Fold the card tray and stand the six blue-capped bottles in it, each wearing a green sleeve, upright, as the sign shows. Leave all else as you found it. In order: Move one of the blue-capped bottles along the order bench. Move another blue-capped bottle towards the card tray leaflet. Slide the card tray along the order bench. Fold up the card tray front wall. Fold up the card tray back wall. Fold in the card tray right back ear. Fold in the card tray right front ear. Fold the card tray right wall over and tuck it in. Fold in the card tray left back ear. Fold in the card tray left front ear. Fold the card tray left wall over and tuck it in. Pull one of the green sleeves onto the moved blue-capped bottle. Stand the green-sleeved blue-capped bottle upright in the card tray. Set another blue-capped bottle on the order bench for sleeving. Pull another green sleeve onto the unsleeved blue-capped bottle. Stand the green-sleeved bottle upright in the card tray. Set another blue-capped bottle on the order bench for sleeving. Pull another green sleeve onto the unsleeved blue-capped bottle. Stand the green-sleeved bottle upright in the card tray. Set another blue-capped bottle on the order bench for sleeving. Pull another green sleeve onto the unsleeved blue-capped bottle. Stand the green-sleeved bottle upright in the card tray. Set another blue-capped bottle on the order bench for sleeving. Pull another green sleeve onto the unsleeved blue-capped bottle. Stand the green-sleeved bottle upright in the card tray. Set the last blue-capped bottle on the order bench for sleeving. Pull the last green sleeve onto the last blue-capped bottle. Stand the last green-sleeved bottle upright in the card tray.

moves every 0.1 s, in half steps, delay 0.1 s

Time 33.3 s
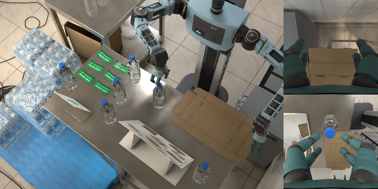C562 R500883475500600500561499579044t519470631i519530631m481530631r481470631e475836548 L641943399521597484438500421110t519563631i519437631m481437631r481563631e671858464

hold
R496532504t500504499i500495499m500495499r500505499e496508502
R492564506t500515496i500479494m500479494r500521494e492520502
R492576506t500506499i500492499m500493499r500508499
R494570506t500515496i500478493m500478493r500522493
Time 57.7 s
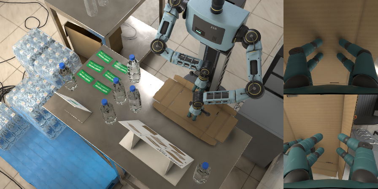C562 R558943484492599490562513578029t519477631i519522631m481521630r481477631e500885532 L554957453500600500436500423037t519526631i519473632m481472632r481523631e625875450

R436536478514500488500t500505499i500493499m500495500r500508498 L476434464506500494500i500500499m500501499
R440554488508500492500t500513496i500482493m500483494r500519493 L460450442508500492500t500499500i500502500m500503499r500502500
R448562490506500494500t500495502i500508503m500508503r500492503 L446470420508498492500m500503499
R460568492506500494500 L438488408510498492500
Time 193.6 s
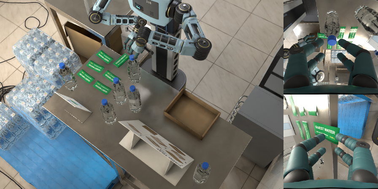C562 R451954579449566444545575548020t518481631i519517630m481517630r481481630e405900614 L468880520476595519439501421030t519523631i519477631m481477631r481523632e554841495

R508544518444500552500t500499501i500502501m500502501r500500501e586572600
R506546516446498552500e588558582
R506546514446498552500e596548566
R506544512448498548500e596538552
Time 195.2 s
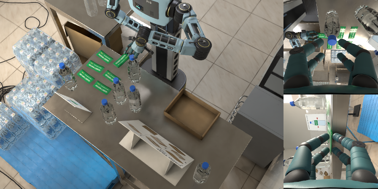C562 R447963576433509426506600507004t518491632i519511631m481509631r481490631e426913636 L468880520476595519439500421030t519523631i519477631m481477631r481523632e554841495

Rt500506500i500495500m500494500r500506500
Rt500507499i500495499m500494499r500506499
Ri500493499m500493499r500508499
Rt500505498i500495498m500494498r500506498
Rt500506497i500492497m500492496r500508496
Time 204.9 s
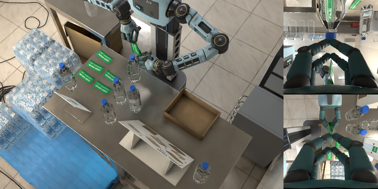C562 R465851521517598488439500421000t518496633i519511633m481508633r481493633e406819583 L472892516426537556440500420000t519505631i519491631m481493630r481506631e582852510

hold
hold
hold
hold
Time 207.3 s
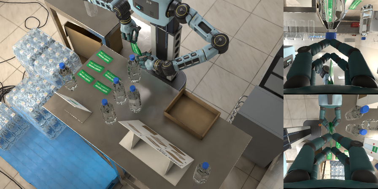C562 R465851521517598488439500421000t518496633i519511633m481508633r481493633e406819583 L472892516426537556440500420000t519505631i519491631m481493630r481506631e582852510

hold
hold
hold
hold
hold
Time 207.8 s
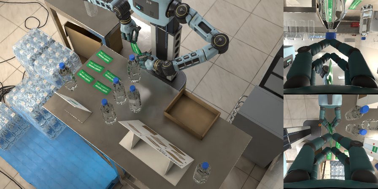C562 R465851521517598488439500421000t518496633i519511633m481508633r481493633e406819583 L472892516426537556440500420000t519505631i519491631m481493630r481506631e582852510

hold
hold
hold
Lt500499499
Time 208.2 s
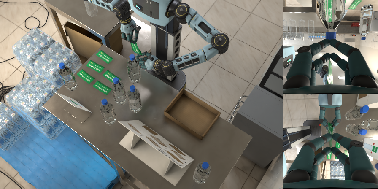C562 R465851521517598488439500421000t518496633i519511633m481508633r481493633e406819583 L472892516426537556440500420000t519505631i519491631m481493630r481506631e582852510

hold
hold
Lt500498499
hold
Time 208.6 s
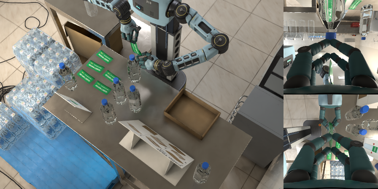C562 R465851521517598488439500421000t518496633i519511633m481508633r481493633e406819583 L472892516426537556440500420000t519505630i519492631m481493630r481506631e582852510

hold
hold
R500502504
R502508504
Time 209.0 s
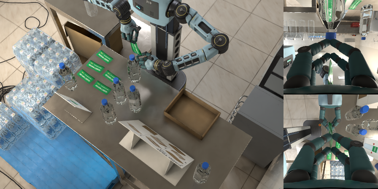C562 R465851521517598488439500421000t518496633i519511633m481508633r481493633e406819583 L472892516426537556440500420000t519505630i519492631m481493630r481506631e582852510

R502514504
R504520504 L500498502
R504524502
R504524500
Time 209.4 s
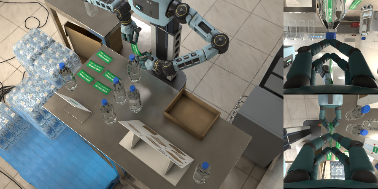C562 R465853521517598488439500421000t518496633i519511633m481508633r481493633e406819583 L472892516426537556440500420000t519505630i519492631m481493630r481506631e582852510

R504524500
R504522502
R504522502 Lt500491497i500511495m500512495r500487494
R504524500 Lt500480489i500528482m500528482r500471481
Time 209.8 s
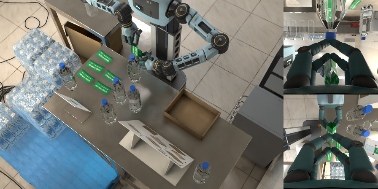C562 R466857521517598488439500421000t518496633i519511633m481508633r481493633e406821582 L472891516426537556440500420000t519505630i519492631m481493630r481506631e582852510

R504526500 Lt500471479i500540467m500540466r500459464
R504528500 Lt500471478i500541465m500541464r500459462
R502528500 L500500504t500472479
R502528500 Lr500459463
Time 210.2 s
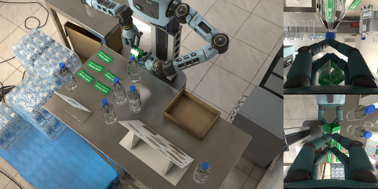C562 R466862520517598488439500421000t518496633i519511633m481508633r481493633e405823581 L472891516426537556440500420000t519502629i519493630m481495630r481504630e582852510

R504526500
R502520500
L500498504m500541465r500458463
R500504502 Lm500541464r500458462
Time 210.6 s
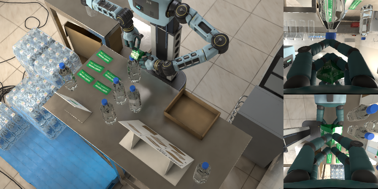C562 R467865520517598488439500421000t518496633i519511633m481508633r481493633e405825581 L472892516426537556440500420000t519502629i519493630m481495630r481504630e582852510

hold
Lm500542464
hold
hold
Lm500542463
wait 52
R484502516486500482500
R468506528472500466500e410540568
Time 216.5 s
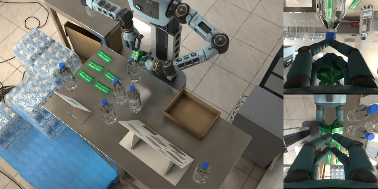C562 R467866520517598488439500421000t518496632i519511633m481508633r481493633e405825581 L472892516426537556440500420000t519502629i519493630m481495630r481504631e582852510

R454510538460500450500e378564604
R448516546456500444500e378584624
R450528544452500438500
R458542540450500434500 L500498504500500502500
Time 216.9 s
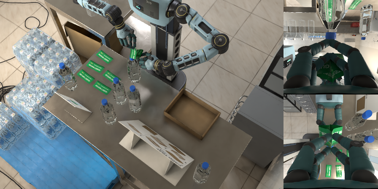C562 R461867524540586469439500421000t518496633i519511633m481508633r481493633e390833593 L472891516426537556440500420000t519502629i519493630m481495630r481504631e582852510

R464556536448500430500 L500492504508500512500
R466562534446498428500 L498486504518500522500
R466564534444500428500 L496480506524500532500
R464566532444500430500 L494476506528500536500
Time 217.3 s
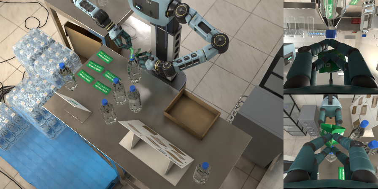C562 R456875529570550449440501420000t518496633i519511633m481508633r481493633e377859622 L471890517423527558440500420000t519502629i519493630m481495630r481504631e582853510

R464568530444502430500 L494476506528500538500
R464568526448504434500 L494476506528500536500
R470552518460506450500 L496484504522498528500
L498490502
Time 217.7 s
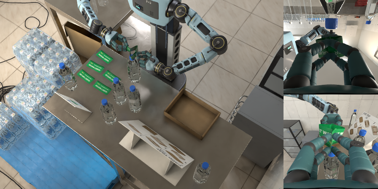C562 R451883533580512441441500419000t518496632i519511633m481508633r481493633e381877636 L470886517421506561439500421000t519502629i519493630m481495630r481504631e581855509

hold
hold
hold
hold
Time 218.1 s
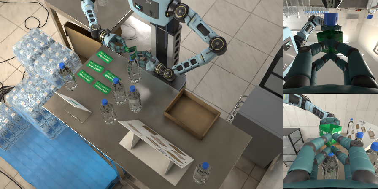C562 R449886533579501439439500421000t518496632i519511633m481508633r481493633e387886641 L470885517420500560440500420000t519502629i519493630m481495630r481504631e580856509

hold
hold
hold
hold
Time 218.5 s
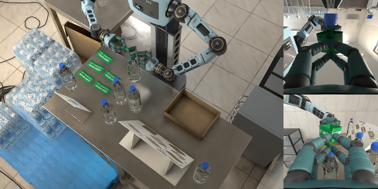C562 R449886533579500439439500421000t518496632i519511633m481508633r481493633e387886641 L470885517420500560440500420000t519502629i519493630m481495630r481504631e580856509

hold
hold
hold
hold
hold
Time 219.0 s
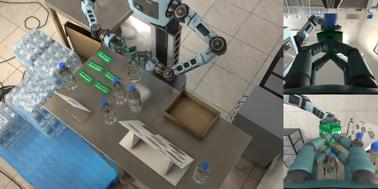C562 R449886533579500439439500421000t518496632i519511633m481508633r481493633e387886641 L470885517420500560440500420000t519502629i519493630m481495630r481504631e580856509

hold
hold
hold
hold
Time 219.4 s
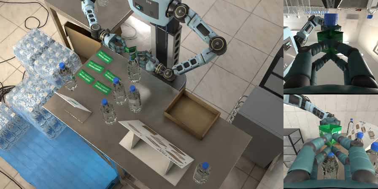C562 R450886533579500439439500421000t518496632i519511633m481508633r481493633e387886641 L470885517420500560440500420000t519502629i519493630m481495630r481504631e580856509

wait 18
R494504508500500498500 L494496508
R488510512 L486498514
R486522512 L486508516
R490532508 L490524512
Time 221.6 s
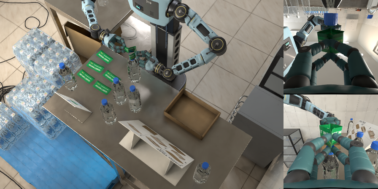C562 R448887534579500439439500421000t518496633i519511633m481508633r481493633e388887643 L469885518420500560440500420000t519502629i519493630m481495630r481504631e580856508

R496540506 L496536508
R500546504 L498546504e484512490
R500558502 L498556504
R500564504e518522498 L496564506
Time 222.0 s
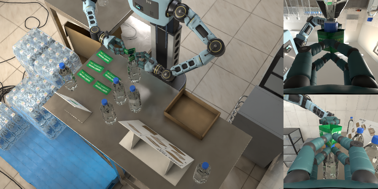C562 R448893534579500439439500421000t518496633i519511633m481508633r481493633e390889643 L468891519420499560440500420000t519502629i519493630m481495630r481504631e578858507

R500552504e514516498 L496552506
Re506508498
hold
R502504502
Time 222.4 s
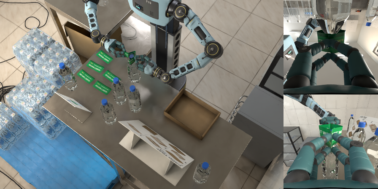C562 R447900535579500439439500421000t518496633i519511633m481508633r481493633e392892643 L467898519420499560440500420000t519502629i519493630m481495630r481504631e575861506

hold
R500500502
hold
hold
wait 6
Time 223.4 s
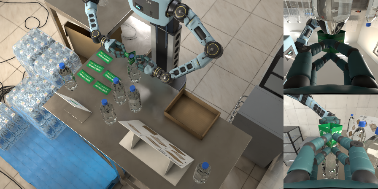C562 R447901535579500439439500421000t518496633i519511633m481508633r481493633e392892643 L467898520420500560440500420000t519502629i519493630m481495630r481504631e575861506

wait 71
R502512500 L496512504498502500500
R506526498 L492524506
R508534496 L494532504
R510534496 L502532500
R510530496 L508530496
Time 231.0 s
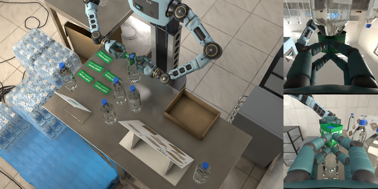C562 R448904534579500439439500421000t518496633i519511633m481508633r481493633e394894642 L466902520421500561439500421000t519502629i519493630m481495630r481504631e573863505

R510528498 L512528494
R506520498 L508522498
L504512500
R500504502
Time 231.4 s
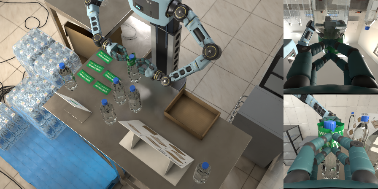C562 R450908533579500439439500421000t518496633i519511633m481509633r481493633e395896642 L468906518421500561439500421000t519502629i519493630m481495630r481504631e573864505

hold
hold
hold
hold
hold
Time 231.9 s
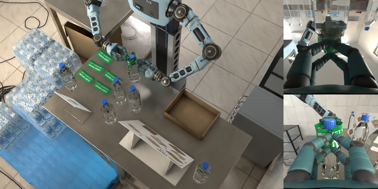C562 R449908533579500439439500421000t518496633i519511633m481508633r481493633e395896642 L468906518421500561439500421000t518501629i519493630m481495630r481504631e573864505

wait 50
Rt500503498i500494497m500493497r500505497
Rt500493499i500502498m500503498r500496498
Rt500484499i500510499m500512498r500487499
Rt500482499i500513499m500515498r500485499 L498500504
Rm500512499r500487499
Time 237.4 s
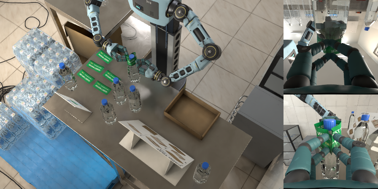C562 R450909533579500439439500421014t518485632i519515631m481514632r481487632e395896641 L468906518421500561439500421000t519501629i519493630m481495630r481504631e573865505

hold
Rr500497500
Lt500476482i500538469m500538467r500462466
Lt500482487i500531477m500532476r500469475
Lt500487492i500523485m500524484r500476483
Lt500494496i500514492m500515491r500485490
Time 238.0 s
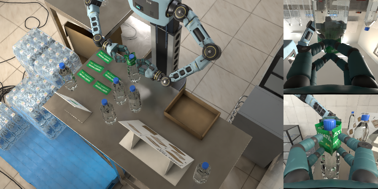C562 R450908533579500439439500421031t518476631i519523631m481523631r481477631e395896641 L468906519421500561439500421000t519502629i519493630m481495630r481504631e573865505

Lt500500499i500504498m500505497r500495497
Lt500502500i500500499m500501498r500498498
Lr500498498
hold
R498500504 Lm500503499
R494500506
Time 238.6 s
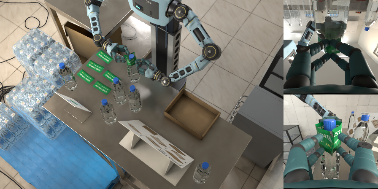C562 R450908533579500439439500421031t518476631i519523631m481523631r481477631e395896641 L468906519421500561439500421000t519505629i519491630m481493630r481506630e573865505

R492500508 L500502502t500503502i500498502m500497502r500503502
R490502510 L502508500m500498501r500502501
R490502510 L504514500
R490502510 L506518498t500504500i500502500m500501500
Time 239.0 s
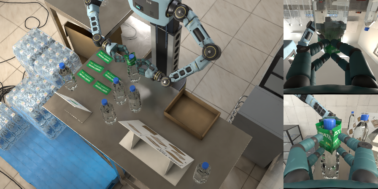C562 R448909534579500439439500421031t518476631i519523631m481523631r481477631e395895642 L468907518421500561439500421003t519508631i519489631m481491631r481508631e573865505

L510516496i500503500r500499500
R502498502 L514510492t500503500i500501500m500496500r500505500
R508496496 L512504492t500514500i500485500m500484500r500516500
R514496492 L508500496r500516500
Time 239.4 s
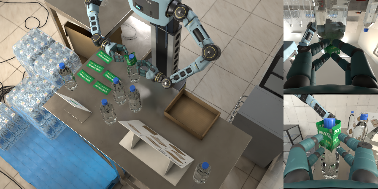C562 R448909534579500439439500421031t518476631i519523631m481523631r481477631e395895643 L470909517421500561439500421005t518512631i519490631m481490631r481510631e572866505

R516496492 L502498502t500510500i500488500
R514496492 L498496506r500505500
R514494492 L496492508
R514494492 L494492508
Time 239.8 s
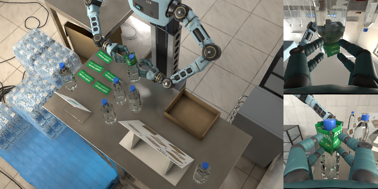C562 R450908533579500439439500421031t518476631i519523631m481523631r481477631e395896642 L470909517421500561439500421031t518524631i519476632m481476631r481524631e573865505

R512494494 L494490508t500499500i500501499m500501500r500499500
L494492506
L494492506
hold
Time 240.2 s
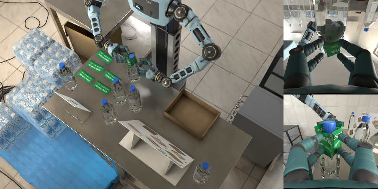C562 R451908531579500439439500421031t518476631i519523631m481523631r481477631e396896640 L469908518421500561439500421030t518523631i519477631m481477631r481523631e573865505

hold
R500500502
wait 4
L502494502t500495500i500504500m500504500r500495500
L504488502
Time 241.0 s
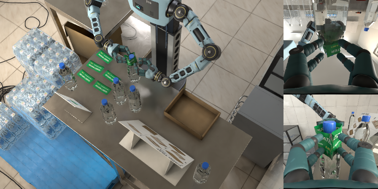C562 R451908531579500439439500421031t518476631i519523631m481523631r481477631e396896640 L469908518421500561439500421029t518523631i519477631m481477631r481523631e573865505

L506484500t500495500m500504500r500495500
L506482500t500495500i500504500m500504500r500495500
L506482500t500495500m500504500r500495500
L504482500t500495500i500504500m500504500r500495500
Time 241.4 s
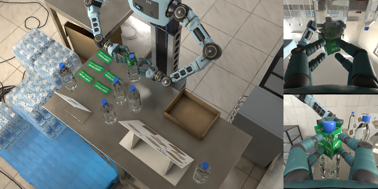C562 R451908531579500439439500421031t518476631i519523631m481523631r481477631e396896640 L469906518421500561439500421019t518517631i519481631m481481631r481517631e574864505

L504486500t500495500i500504500m500504500r500495500
Lt500495500m500504500r500495500
Lt500495500i500504500m500504500r500495500
Lt500495500m500504500r500495500
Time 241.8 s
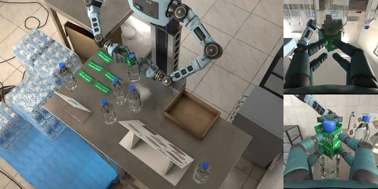C562 R451908531579500439439500421031t518476631i519523631m481523631r481477631e396896640 L470904517421500561439500421008t518510631i519486631m481486631r481511631e575863506

Lt500495500i500504500m500504500r500495500
L498498504i500504500m500504500r500496500
L488498512m500499500r500497500
L480498520i500504500
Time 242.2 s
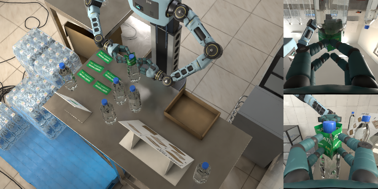C562 R451908531579500439439500421031t518476631i519523631m481523631r481477631e396896640 L470903517421500561439500421000t518505631i519490631m481490631r481506631e575863506

L478498520i500504500
L482500518i500505500
L492506510t500496498i500505498m500505498r500495498
L500512504t500487494i500517491m500518492r500482491
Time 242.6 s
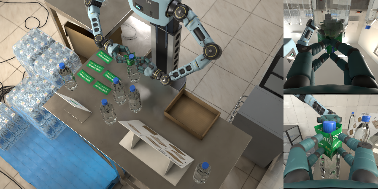C562 R451908531579500439439500421031t518476631i519523631m481523631r481477631e396896640 L467903520421500561439500421000t518505631i519492632m481489631r481504631e573864505

L504518500t500492496i500511495m500511496r500489495
L506520498t501494498i500507497m500507498r500493497
L508522498
L508522498t501494497
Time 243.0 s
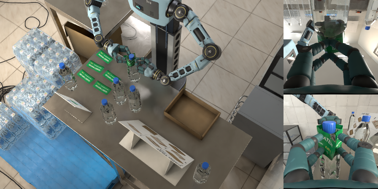C562 R452908531579500439439500421031t518476631i519523631m481523631r481477631e396896640 L467905519421500561439500421000t518504631i519493631m481490630r481502631e573865505

L506518500
hold
Rr500501500
Lt501493497i500509496m500508496r500492496
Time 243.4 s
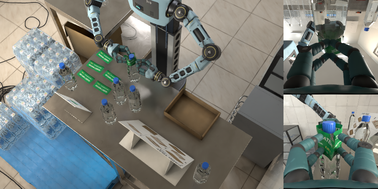C562 R452908531579500439439500421031t518476631i519523631m481523631r481476631e396896640 L469908518421500561439500421000t518505631i519493631m481491631r481503631e573866505

Lt501492497i500510495m500510496r500490495
Lt501492496i500511494m500511495r500490494
R498500504 Lt501491496i500512494m500512495r500488494
R490500510r500502499 L506502502t501490495i500513493m500513494r500487493
R482500520 L512498498i500515493m500514493r500486492
R474498526r500502500e490486522 L508488500t500489494i500516492m500515492r500485491
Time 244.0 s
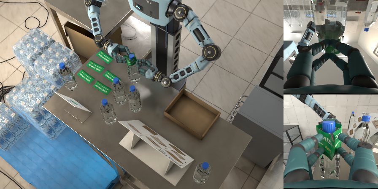C562 R450908532579500439439500421031t518476631i519523631m481523631r481477631e396896641 L469908518421500561439500421000t519504631i519493630m481491630r481502631e573865505

R472498530r500500501e490484524 L500478506t500488494i500517491m500516492r500484491
R478498524 L492470510i500518491m500517492r500483490
Rr500499500 L488468512t500487494i500519490m500518491r500482489
L488476512t500486493i500520489m500520490r500481488
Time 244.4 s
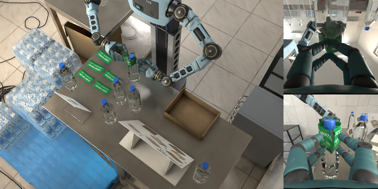C562 R447908536579500439439500421031t518476631i519523631m481523631r481477631e394894644 L469905518421500561439500421000t518504630i519493630m481491630r481502630e574864506

L488486512t500486492i500522488m500521489r500480487
L488494512t500488494i500518490m500517491r500483490
L488498512t500495498i500508496m500507497r500493496
L492502508t500498499i500503499m500502499r500497499
